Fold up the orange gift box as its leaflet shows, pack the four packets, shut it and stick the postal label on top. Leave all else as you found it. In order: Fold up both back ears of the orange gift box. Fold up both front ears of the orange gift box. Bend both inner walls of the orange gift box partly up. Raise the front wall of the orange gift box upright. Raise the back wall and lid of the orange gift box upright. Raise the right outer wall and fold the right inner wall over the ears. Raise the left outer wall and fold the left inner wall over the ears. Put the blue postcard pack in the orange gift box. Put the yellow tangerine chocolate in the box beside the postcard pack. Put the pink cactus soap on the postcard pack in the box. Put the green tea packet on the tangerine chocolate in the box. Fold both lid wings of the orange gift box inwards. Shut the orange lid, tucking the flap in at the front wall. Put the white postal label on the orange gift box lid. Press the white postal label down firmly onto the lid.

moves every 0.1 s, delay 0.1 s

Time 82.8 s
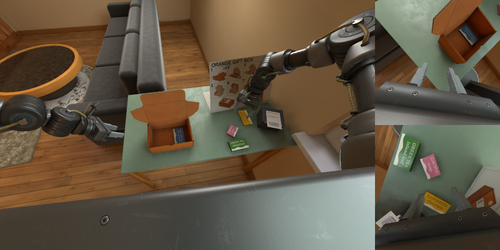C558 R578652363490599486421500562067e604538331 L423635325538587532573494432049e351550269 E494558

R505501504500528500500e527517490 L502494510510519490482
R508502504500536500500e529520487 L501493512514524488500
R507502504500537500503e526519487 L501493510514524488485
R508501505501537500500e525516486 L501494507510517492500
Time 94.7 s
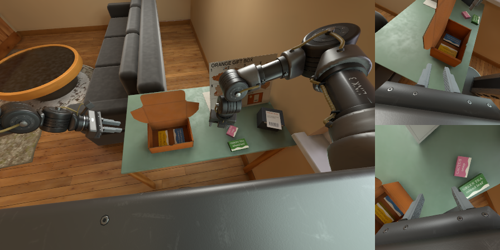C558 R546647341504598517598500479068e592547335 L424633330564571529542499409030e349553263 E494558

R564518521500525500500
R553521517500521499500
R529517510500512500500
R508511503
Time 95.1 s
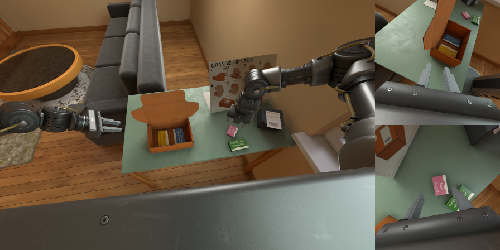C558 R569654348509599515586500449068e611551327 L424633330564571529542499409030e349553263 E494558

hold
hold
hold
hold
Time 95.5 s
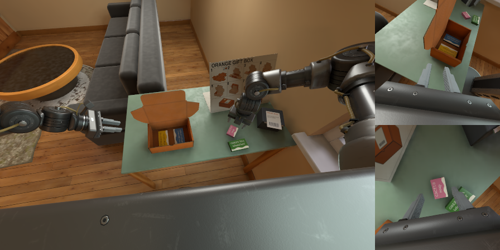C558 R570656349509599515586500449068e613553327 L424633330564571529542499409030e349553263 E494558

hold
R500500500
hold
hold
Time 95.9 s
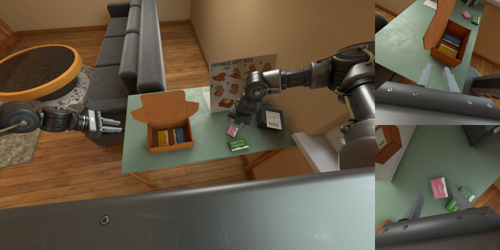C558 R569656349509599515586500449068e612553327 L424633330564571529542499409030e349553263 E494558

hold
hold
R499514496500500499497e494507503
R497528492500500499496e491518503
R497538491e492525502
